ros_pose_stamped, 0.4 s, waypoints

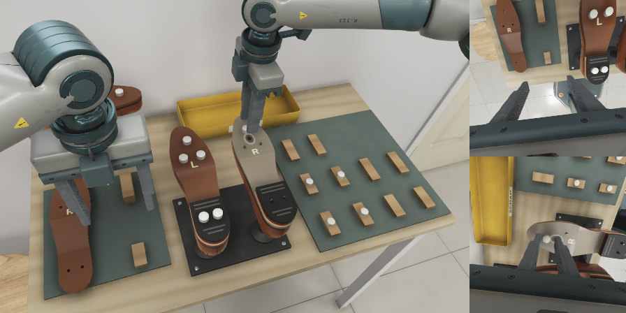R 589 125 204, -1 0 -100, -98 -17 1, 30. L 368 373 257, 0 -1 -100, 18 -98 1, 83. Base. Camera 77 268 736, 61 -14 -78, -14 -99 7
right_pose: {position: {x: 0.5891, y: 0.1250, z: 0.2037}, orientation: {x: 0.766, y: -0.643, z: -0.002, w: 0.003}}
right_gripper: {position: 0.0299}
left_pose: {position: {x: 0.3678, y: 0.3733, z: 0.2572}, orientation: {x: 0.996, y: 0.089, z: -0.002, w: 0.003}}
left_gripper: {position: 0.0834}
base: {forward: 0.0000, left: 0.0000, turn_left: 0.000}

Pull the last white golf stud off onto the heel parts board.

right_pose: {position: {x: 0.5905, y: 0.1289, z: 0.1830}, orientation: {x: 0.766, y: -0.643, z: -0.001, w: 0.000}}
left_pose: {position: {x: 0.3679, y: 0.3730, z: 0.2573}, orientation: {x: 0.996, y: 0.089, z: -0.002, w: 0.003}}
base: {forward: 0.0001, left: 0.0000, turn_left: 0.000}
